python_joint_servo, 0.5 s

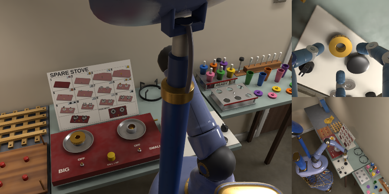R joints -34 45 -37 103 38 45 43, 521 57 73, -1 1 -100, 41 -91 -1, 62, tips 0 -39 146, 34 19 146, -33 20 146. Torso joints 575. Base. Camera -416 198 948, 78 2 -63, 2 -100 -1
arm.servo_j([-0.602, 0.782, -0.650, 1.805, 0.659, 0.793, 0.754])
arm.gripper.move(0.062)
arm.move_thumb(0.000, -0.039, 0.146)
arm.move_index(0.034, 0.019, 0.146)
arm.move_middle(-0.033, 0.020, 0.146)
torso.move(0.575)
base.move(0.000, 0.000, 0.000)

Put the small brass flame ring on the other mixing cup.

arm.servo_j([-0.580, 0.856, -0.616, 1.806, 0.731, 0.731, 0.702])
arm.gripper.move(0.056)
arm.move_thumb(0.000, -0.035, 0.146)
arm.move_index(0.031, 0.018, 0.146)
arm.move_middle(-0.030, 0.018, 0.146)
